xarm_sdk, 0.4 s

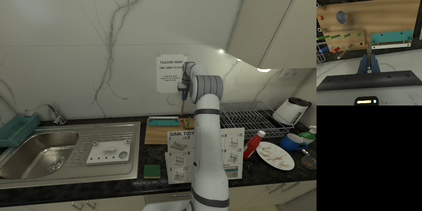R 722 -103 1146, 1 0 -100, 7 100 0, 9. Base. Camera 10 143 1634, 79 -6 -61, -8 -100 0
arm.set_servo_cartesian([721.9, -102.6, 1146.3, 179.9, 0.4, 175.8])
arm.set_gripper_position(68)
base.move(0.0, 0.0, 0.0)

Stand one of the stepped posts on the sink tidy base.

arm.set_servo_cartesian([695.1, -0.2, 1143.2, 179.8, -0.1, 176.4])
arm.set_gripper_position(0)
base.move(0.1, 0.0, 0.0)
